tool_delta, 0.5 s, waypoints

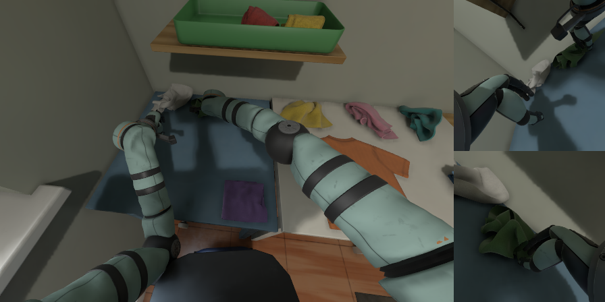R -54 483 541, -8 97 21, 12 -20 97, 14, tips 13 27 104, 18 53 105, 3 53 105. L -236 426 388, -6 93 37, 17 37 -91, 35, tips 13 -16 105, 18 -63 105, 3 -63 105. Base. Head -3 41. Camera 1238, 1 83 55, 100 -1 0

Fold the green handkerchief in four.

R496488500497494495506t499495502i500500500m500500500 L500500500500500500499t500500500i500500500m500500500 B500500500
